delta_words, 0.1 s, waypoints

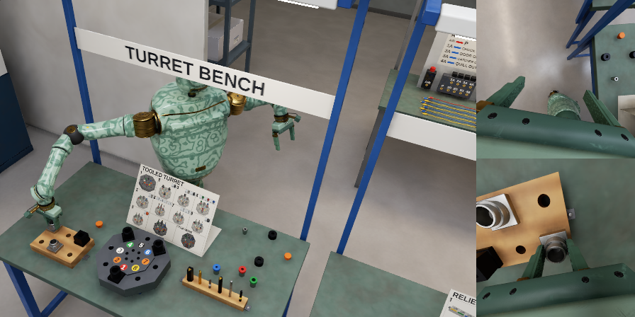R -736 1437 1242, -1 100 1, -90 -1 43, 40. L 315 1181 1614, 25 94 -21, -67 1 -74, 110. Base. Camera 1511, 4 63 78, 100 -7 0

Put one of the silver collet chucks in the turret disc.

R right 11 up 64 near 4 tipaway 0 close 10 L right 1 away 1 tipaway 0 B500500500
